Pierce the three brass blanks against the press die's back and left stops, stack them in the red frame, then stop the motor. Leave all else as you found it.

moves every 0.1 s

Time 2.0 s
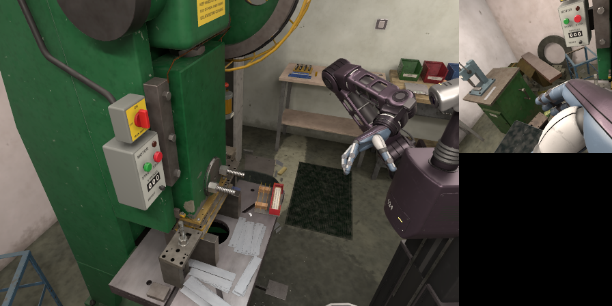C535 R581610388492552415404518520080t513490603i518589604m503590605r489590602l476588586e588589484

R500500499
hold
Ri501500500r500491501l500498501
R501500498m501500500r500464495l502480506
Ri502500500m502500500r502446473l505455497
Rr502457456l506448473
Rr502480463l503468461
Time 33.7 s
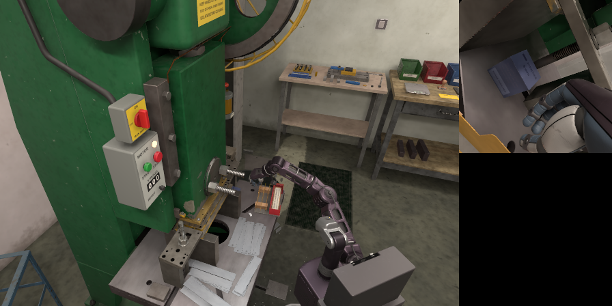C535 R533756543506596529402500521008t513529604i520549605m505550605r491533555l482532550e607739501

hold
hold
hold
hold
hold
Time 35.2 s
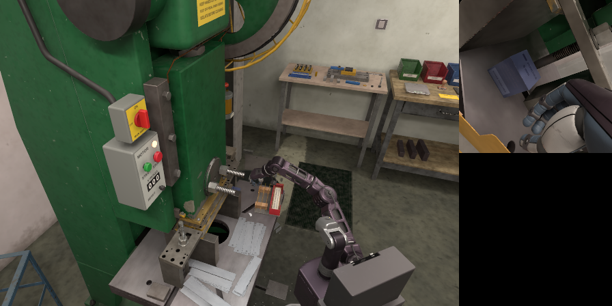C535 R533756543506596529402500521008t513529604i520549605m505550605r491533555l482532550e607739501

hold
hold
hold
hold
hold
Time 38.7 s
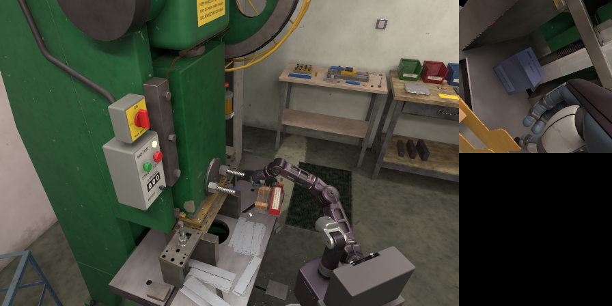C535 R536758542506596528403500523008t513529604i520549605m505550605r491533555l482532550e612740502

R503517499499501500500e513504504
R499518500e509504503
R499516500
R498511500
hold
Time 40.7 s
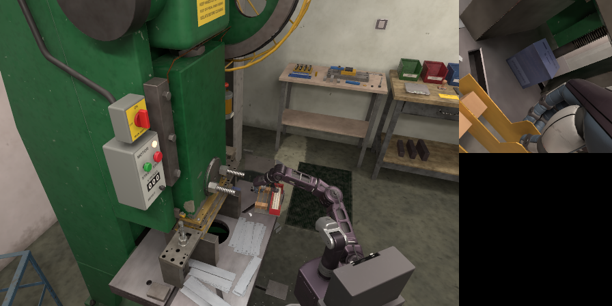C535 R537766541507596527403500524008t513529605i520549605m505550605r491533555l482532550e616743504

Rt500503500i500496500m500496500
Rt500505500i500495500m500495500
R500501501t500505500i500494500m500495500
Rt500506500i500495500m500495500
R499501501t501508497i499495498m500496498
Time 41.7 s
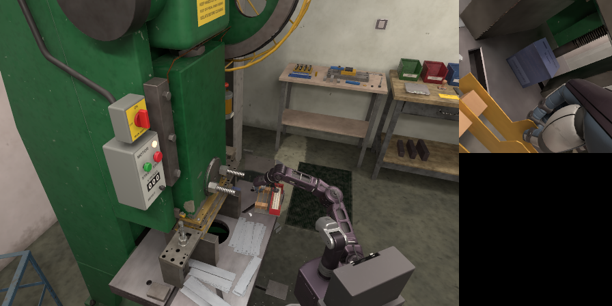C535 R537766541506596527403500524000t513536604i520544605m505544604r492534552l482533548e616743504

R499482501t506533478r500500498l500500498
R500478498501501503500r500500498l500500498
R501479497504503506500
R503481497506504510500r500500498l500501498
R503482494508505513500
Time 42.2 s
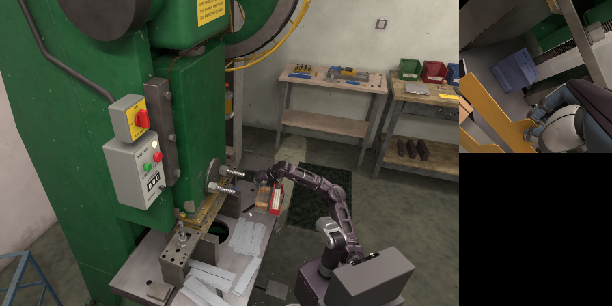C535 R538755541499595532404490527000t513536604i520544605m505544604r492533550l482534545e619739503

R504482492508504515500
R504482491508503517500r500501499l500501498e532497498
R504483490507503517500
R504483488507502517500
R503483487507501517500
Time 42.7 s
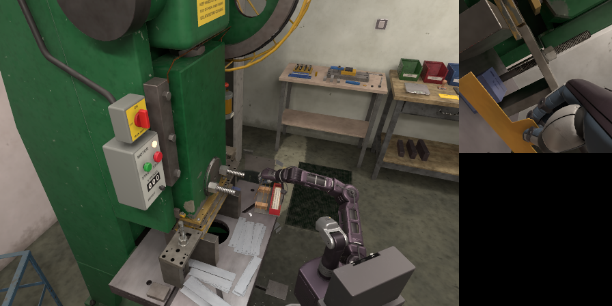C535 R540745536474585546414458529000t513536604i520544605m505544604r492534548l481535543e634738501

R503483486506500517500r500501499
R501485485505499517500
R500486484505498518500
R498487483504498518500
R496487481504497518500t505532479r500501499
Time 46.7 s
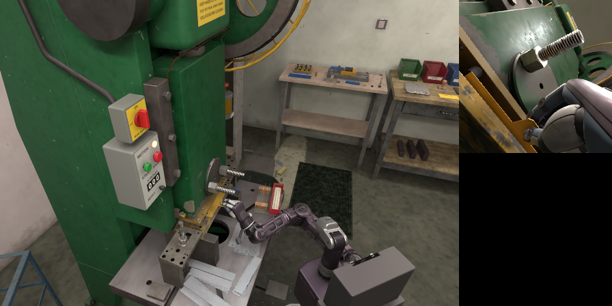C535 R490735486421499561499400497000t512536603i520544605m505544605r492536546l481535542e582766498

R490503500
R493502496
R493502494
R494502496
R495502497
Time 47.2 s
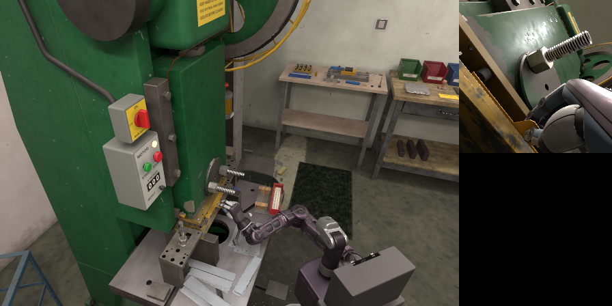C535 R488735485421499562500400497000t511536603i520544605m505544604r492536546l481535542e579766496

hold
hold
hold
hold
hold
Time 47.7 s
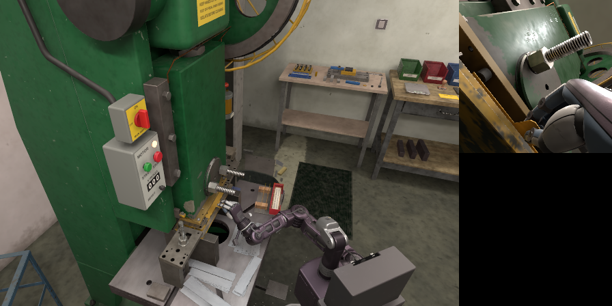C535 R488735485421499562500400497000t510536603i520544605m505544604r492536546l481535542e579766496

R498501500500500500500
hold
Rt507532480i495481490
hold
R498501501500500500500
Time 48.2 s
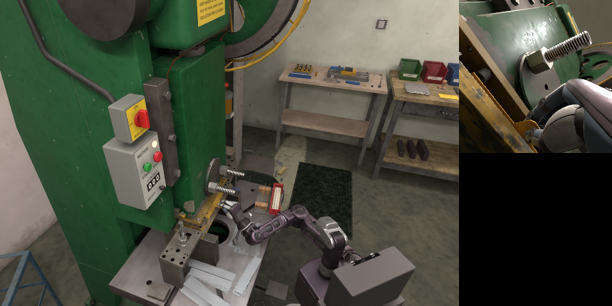C535 R488735485422498562500400498000t511536603i520544605m505544604r492536546l481535542e579766496

hold
hold
hold
hold
R497502499500500499500t503518492i497490495m499491495
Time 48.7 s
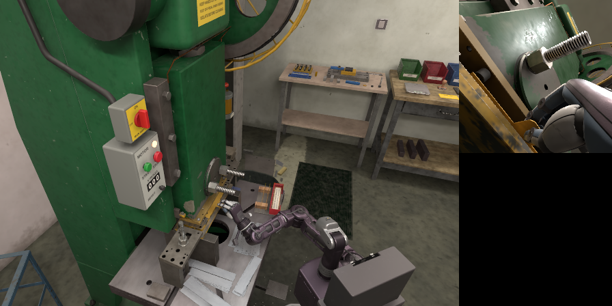C535 R488735485422498562500400498000t511536603i520543605m505544604r492536546l481535542e579766496

R496502498t499500500i500499500m500499500
R496502498501499498500t500498500i500502500m501502500
R496502498t501497500i501504500m501504500
Rt501497500i500504500m500504500
Rt501498500m500503500
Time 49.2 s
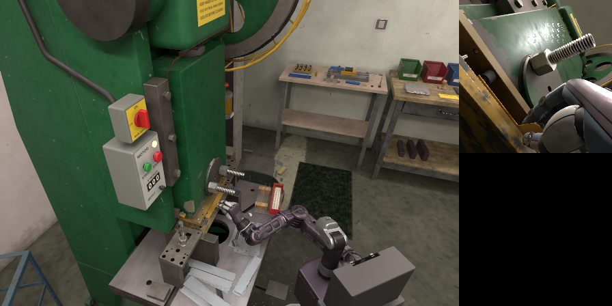C535 R487736484421499561499400497002t511532604i520547605m505547605r492536546l481535542e578766496

Rt501498500i500502500m500501500r500500501l500500501
Rr500499503l500499503
R499501501r500499503
Rr500499502
R499501501t500498500
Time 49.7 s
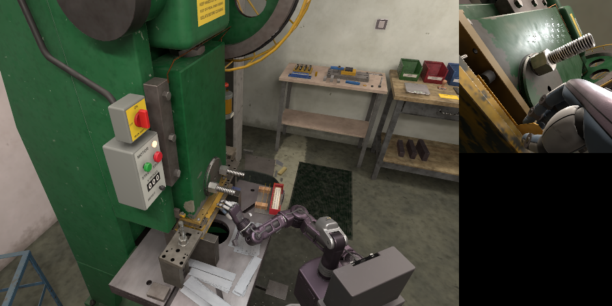C535 R487736484421499561499400497005t512531604i520549605m505548605r492535549l481534545e579766496

hold
R501501500
R505501499t500498501
R509501498499499500500
R512500497499498501500m500501500r500500502l501500501
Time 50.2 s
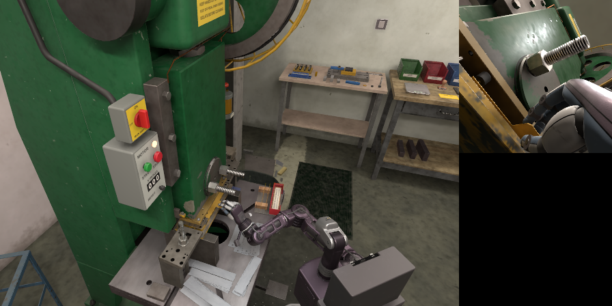C535 R490736483421499561499400497007t511529604i520549605m505548605r492535550l481534545e580766497

R516499497498497501500t501500500r500499504l500500501
R520499495498495501500l500500501e516499510
R517499495498495500500r500499503l500500501e514497508
R508500498499497500500r500500502l501499503e509498505
R500501500
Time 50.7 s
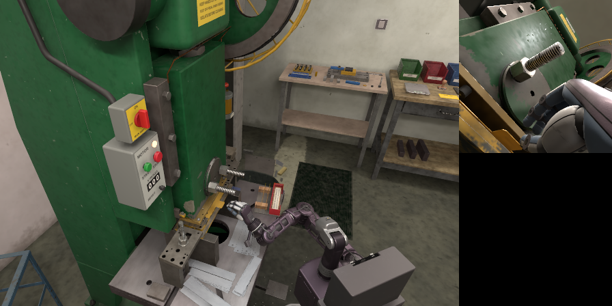C535 R498735481417500555500400500007t512529604i520549605m505549605r492534554l482534547e586766501

Rl501499503
Rl500500501
Rr500500501l500500501
hold
hold
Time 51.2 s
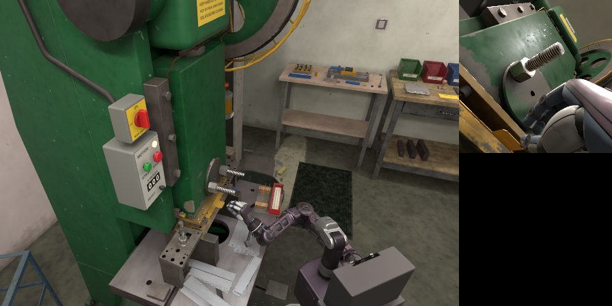C535 R498735481417500555500400500007t512529604i520549605m505549605r492534556l482533550e586766501

hold
hold
hold
hold
hold
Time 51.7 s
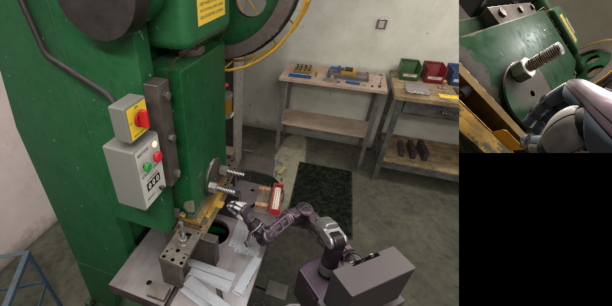C535 R498735481417500555500400500007t512529604i520549605m505549605r492534556l482533550e586766501

hold
hold
hold
hold
hold
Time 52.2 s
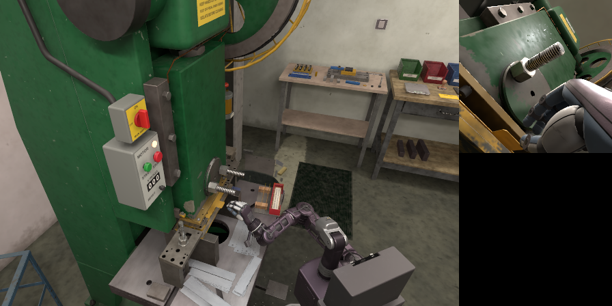C535 R498735481417500555500400500007t512529604i520549605m505549605r492534556l482533550e586766501

R508500507499500497500e510505506
R519500516498500495500e523510513
R532499526497499492500e542501519
R542499532495499489500e558492521
R551499536494499488500e570489518
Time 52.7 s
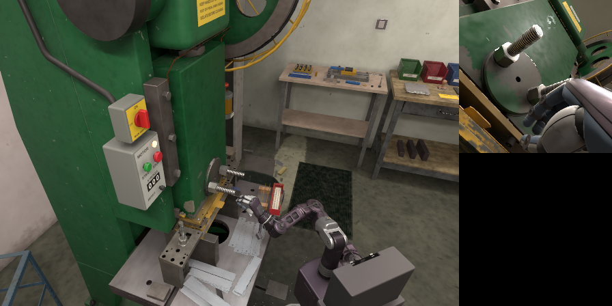C535 R511734491417512554489401505007t512529604i520549605m505549605r492534556l482533550e602767508

R553502538494500487500e577487511
R555503538494500486500e583487503
R554505536493500486500e581487493
R555509536492501486500e583490485
R556513536492501486500
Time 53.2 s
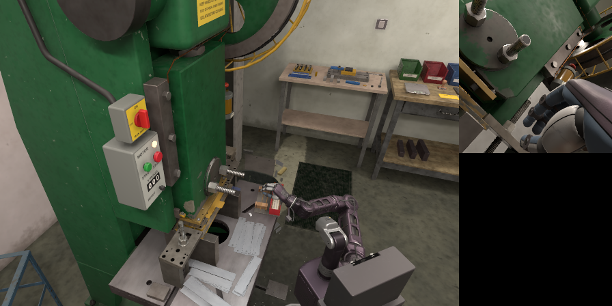C535 R542737510423538551465408516007t512529604i520549605m505549605r492534556l482533550e644761507

R555518535492501485500
R553523533491502485500
R550530529490502485500
R546537526490502485500
R541544522490503485500
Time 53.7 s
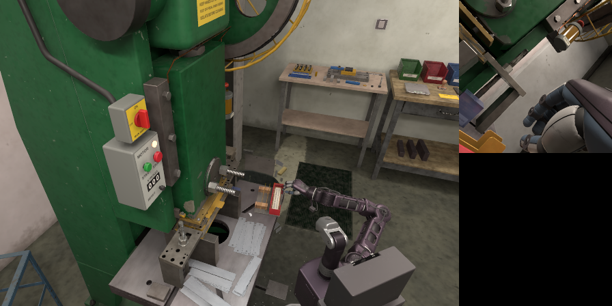C535 R571752526438565545443424532007t512529604i520549605m505549605r492534556l482533550e674762492

R536551518490504486500
R528558513490504486500e520511482
R521562508490504487500
R515564504491504488500
R510566500492504489500
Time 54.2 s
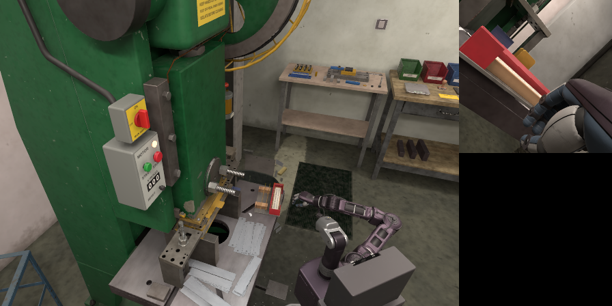C535 R587784532459584535431446548007t512529604i520549605m505549605r492534556l482533550e683768484

R504567497492505490500
R500568494492505490500
R497567492492504491500
R495566490493504492500e489516511
R492567489493505493500e485518514
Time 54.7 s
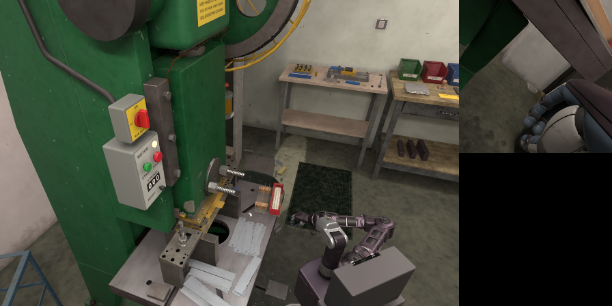C535 R588820528476594525428466560007t512529604i520549605m505549605r492534556l482533550e679777488

R490566488493505493500
R489566486493505494500
R488566484494505494500
R487565484494505494500
R487565483494505495500e473536507
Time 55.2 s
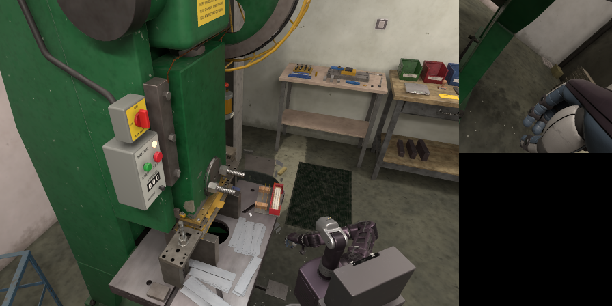C535 R582856520489598514431482570007t512529604i520549605m505549605r492534556l482533550e667794495

R486564482494506495500e471536504
R486563482494506495500e470538500
R485562481493506496500e470539495
R486558482494506497500e472536492
R489545485495505497500
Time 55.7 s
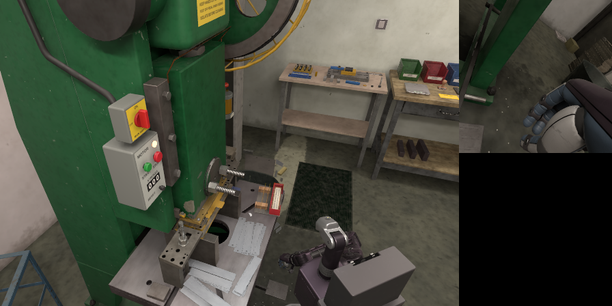C535 R575889509497600503438496578007t512529604i520549605m505549605r492534556l482533550e650814495

R492533488497504498500
R494525491498503499500
R496520493498502499500
R497511497
hold
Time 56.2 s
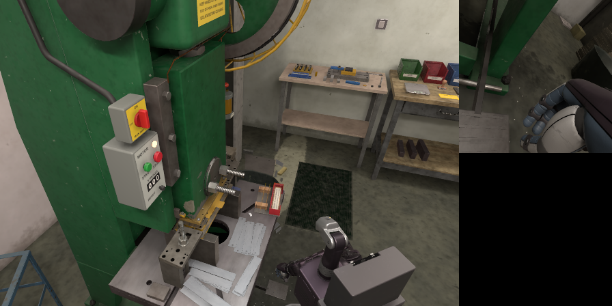C535 R572902505500600499442501581007t512529604i520549605m505549605r492534556l482533550e644822491

hold
R500500500
hold
hold
hold
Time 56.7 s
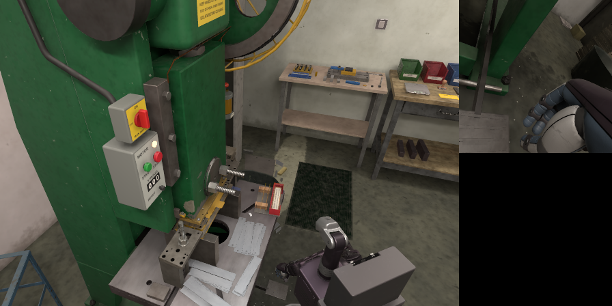C535 R572902505499600499442501581007t512529604i520549605m505549605r492534556l482533550e644822491

R500501500
hold
hold
R500500500
hold
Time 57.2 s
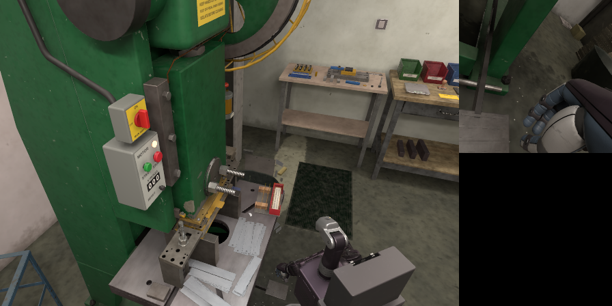C535 R573902505499600499442501581007t512529604i520549605m505549605r492534556l482533550e644822491

hold
hold
hold
hold
hold
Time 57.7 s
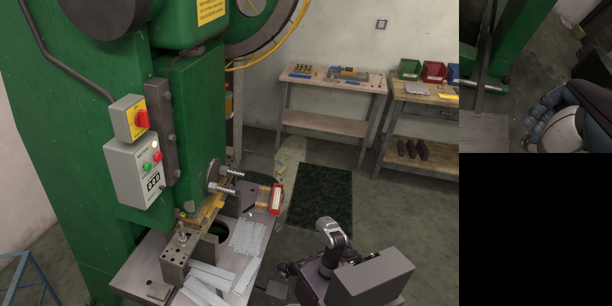C535 R573902505499600499442501581007t512529604i520549605m505549605r492534556l482533550e644822491

hold
hold
hold
hold
R497515495498502499500
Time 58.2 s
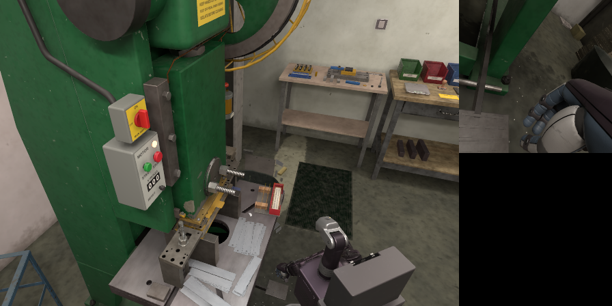C535 R573902505499600499442501581007t512529604i520549605m505549605r492534556l482533550e644822491

R493529490497504499500e484515492
R491540487496505498500
R491544486495506498500
R493541487496505498500
R495534492498503499500
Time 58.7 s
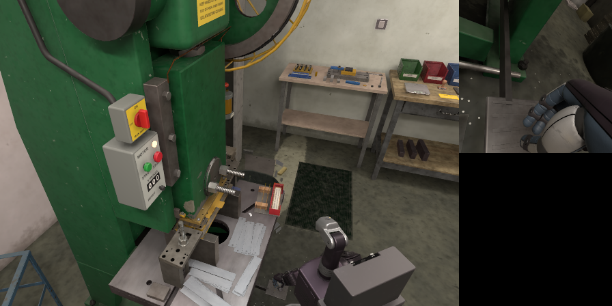C535 R569921498502600491449508586007t512529604i520549605m505549605r492534556l482533550e633833484

R497530496
R499527499e485510489
R500526501500500500500
R501529500i501503501m501501501
R502529499m501502502
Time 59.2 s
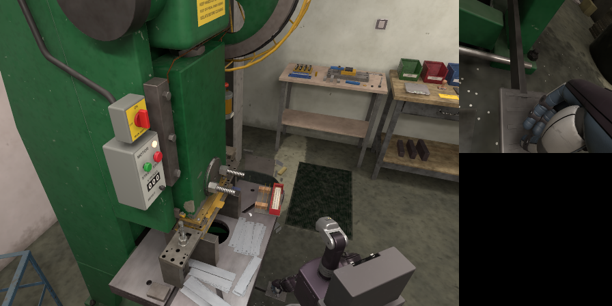C535 R567934498501600491450509586005t512529604i519546604m505547604r492534556l482533550e623839477

R503528498i501506502m501503502
R504521497i501507503m501505503
Ri501508503
Ri501509503m500506503
Ri501510504
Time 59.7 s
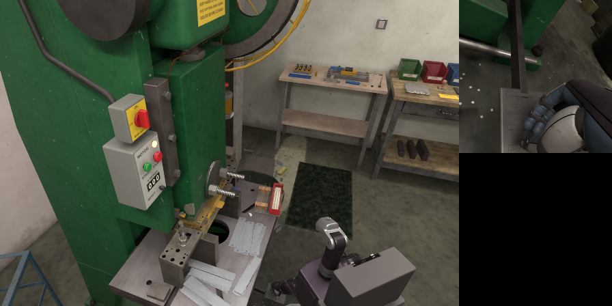C535 R567939498501600491450508586004t512529604i519545603m505547604r492534556l482533550e619841473

Ri501511504m500507504
R505510497i502512504m501507504
Ri502512504m501508504
Ri502513504
R504502498t500491500i502524503m501518503
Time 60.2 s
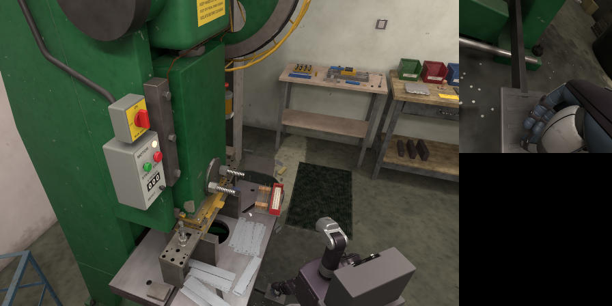C535 R567940498501600491450508586005t512529604i519547604m505548605r492534556l482533550e619842473

R504487498i501526502m500520502
R503473499i501527501m500521501e524486522
R502464501i501526501m500517502
R503458505500498499500m500512501
R507450513502496500500m500506501
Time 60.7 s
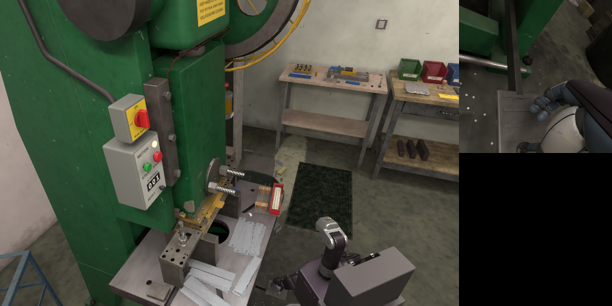C535 R568923498502600492450508586039t512520604i520574606m505570606r492534556l482533550e631834483

R511442519505493502500i500489500m500492500e535466527
R514438522506492502500i500484500m500488499e537461526
R514437523507492502500i500485499e537460521
R514436522507493503500m500495499e536460516
R515436521506493504500e536458512
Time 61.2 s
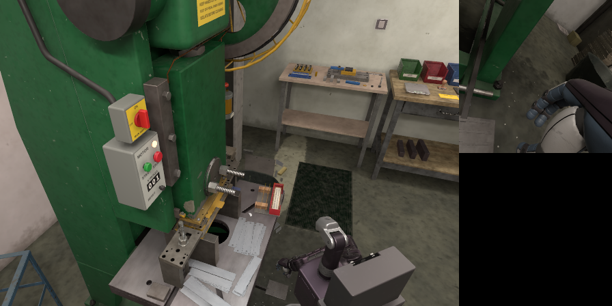C535 R575891509498600503439496579027t512520604i520560605m505560605r492534556l482533550e650815495

R515437520506493504500e535458507
R514436519506493504500
R514435518506494504500
R513437517506495504500
R512436517506495505500
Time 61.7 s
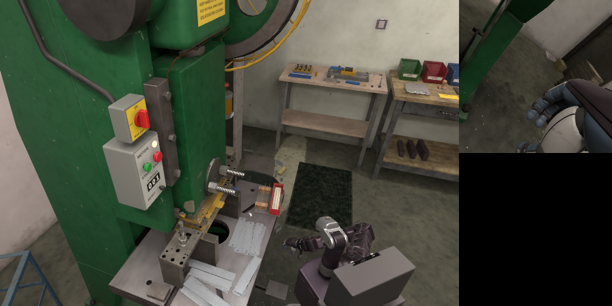C535 R583857519489598514431482571026t512520604i520559605m505559605r492534556l482533550e667794495

R511436516506494505500e529462488
R510436515506495505500e527464486
R509436514506495506500e524470483
R507436513507495506500e521474483
R505435512507496507500
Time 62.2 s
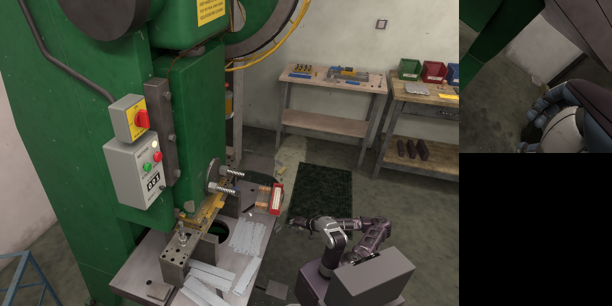C535 R588821527477594524428467560026t512520604i520559605m505559605r492534556l482533550e679777488

R503435510507496508500
R501436508507496508500
R497435506507496508500
R493436504507496509500
R488436501508495511500
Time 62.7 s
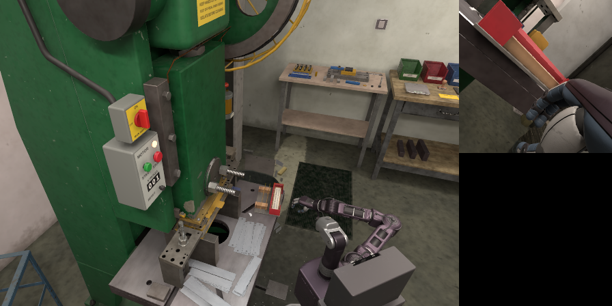C535 R587785531461586534430448549026t512520604i520559605m505559605r492534556l482533550e683769484

R482439497509496511500e496486503
R476440493509496512500e491484507
R469444488509496513500e487485511
R463451484509497514500
R456458479510497514500
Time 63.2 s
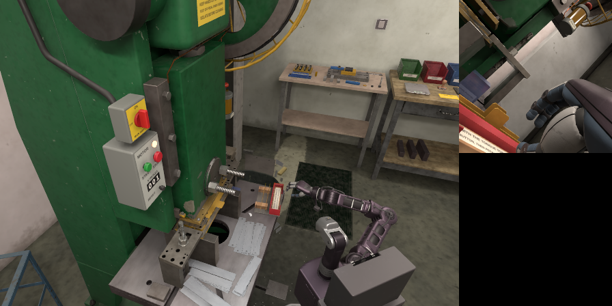C535 R573754527441568544441427534026t512520604i520559605m505559605r492534556l482533550e676761490

R451465475510498515500
R447472472509498515500
R445478470508498515500
R444484468508498515500e439504527
R443489467508499514500e431505522
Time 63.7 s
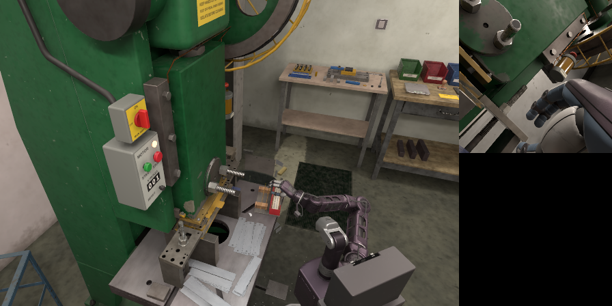C535 R545738512424542550462409518026t512520604i520559605m505559605r492534556l482533550e649759505

R442493465508500514500e425509517
R442496465507500514500e423511509
R443499464506500514500e423512500
R444502463506500514500e425515492
R449503465506501512500e433515486
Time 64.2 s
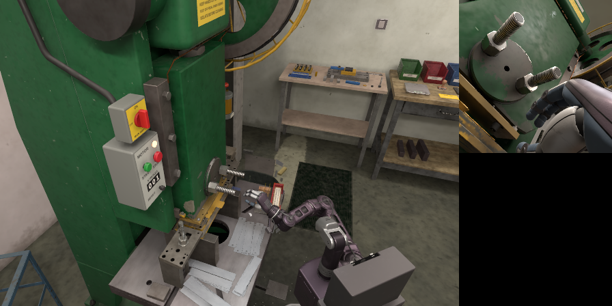C535 R515734493417515554486401506026t512520604i520559605m505559605r492534556l482533550e607765509

R457503470505501510500e444518483
R468503477504500508500e458515483
R476502484502500506500e474506488
R484502490501500504500e484496491
R492502496
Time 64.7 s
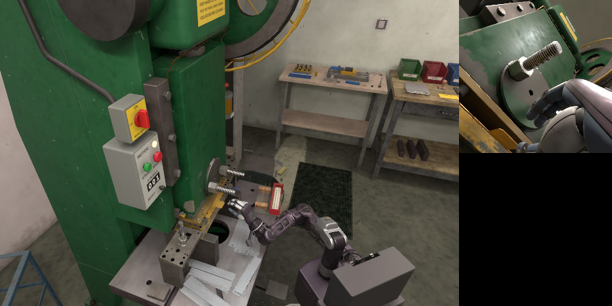C535 R499734481417500555500400501026t512520604i520559605m505559605r492534556l482533550e586769501

hold
hold
hold
R499501500
hold
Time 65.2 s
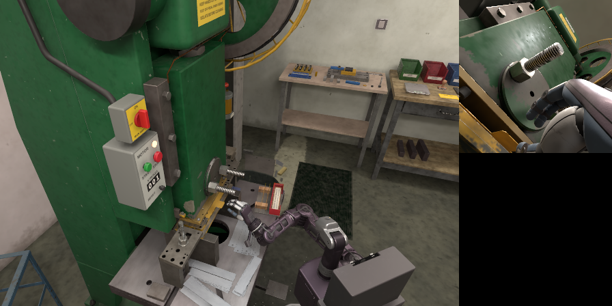C535 R498734481417500555500400500026t512520604i520559605m505559605r492534556l482533550e586769501

hold
hold
hold
hold
hold
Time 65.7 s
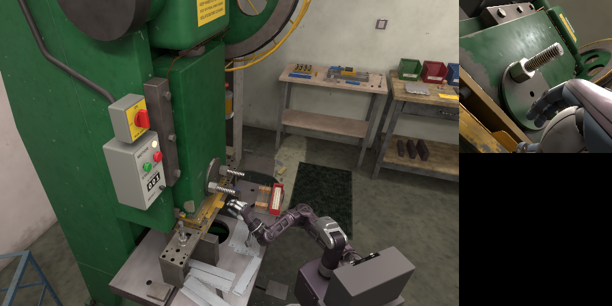C535 R498734481417500555500400500026t512520604i520559605m505559605r492534556l482533550e586769501

hold
hold
hold
R498501501t500499500m500499500
R491502505500497500500t500503500i500496500m500495500e503494501
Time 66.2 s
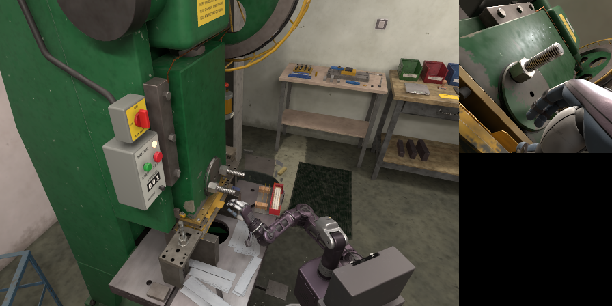C535 R498734481417500555500400500026t512520604i520559605m505559605r492534556l482533550e586769501

R485504508500494500500e504489501
R483503509500494500500t500504500i500496500m500495500e503493501
R484502507t500504500i500496500m500495500e499497499
R485502506500498499500i500496500m500495500e495500497
R487501505t500503500i500496500m500495500e496502498
